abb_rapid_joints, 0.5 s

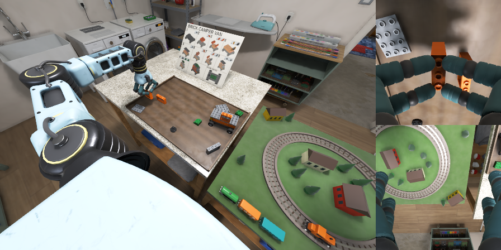R joints 132 6 -122 29 -48 115 110, 545 -165 1301, 0 0 -100, 0 100 0, 112, tips 19 -66 131, 19 66 131, -19 66 131, -19 -66 131. L joints 99 90 -102 83 -90 86 -7, 397 581 960, 0 0 -100, 100 1 0, 6, tips 19 11 108, 19 -11 108, -19 -11 108, -19 11 108. Torso joints 716. Base. Head 40 53. Camera 110 51 1408, 46 39 -80, 64 -76 0
T_ROB_R: MoveAbsJ [131.9,6.0,-121.5,28.7,-47.8,115.0,110.4], vmax, fine, tool0;
T_ROB_R: g_MoveTo 111.7;
T_ROB_R: Set_thumb [18.6,-65.9,131.1];
T_ROB_R: Set_index [18.6,65.7,131.2];
T_ROB_R: Set_middle [-18.6,65.7,131.2];
T_ROB_R: Set_ring [-18.6,-65.7,131.2];
T_ROB_L: MoveAbsJ [98.5,90.4,-102.2,82.9,-89.8,86.0,-6.7], vmax, fine, tool0;
T_ROB_L: g_MoveTo 5.7;
T_ROB_L: Set_thumb [18.6,11.0,107.9];
T_ROB_L: Set_index [18.6,-10.9,107.8];
T_ROB_L: Set_middle [-18.6,-10.9,107.9];
T_ROB_L: Set_ring [-18.6,11.0,107.9];
Set_torso [715.6];
Set_base [0.0,0.0,0.0];
Set_head [40.1,52.6];

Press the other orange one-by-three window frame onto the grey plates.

T_ROB_L: MoveAbsJ [99.5,78.2,-95.8,95.7,-87.9,93.4,22.6], vmax, fine, tool0;
T_ROB_L: g_MoveTo 0.0;
T_ROB_L: Set_thumb [18.6,5.1,104.0];
T_ROB_L: Set_index [18.6,-1.8,100.9];
T_ROB_L: Set_middle [-18.6,-1.7,101.0];
T_ROB_L: Set_ring [-18.6,2.1,101.1];
Set_base [0.1,0.0,0.0];
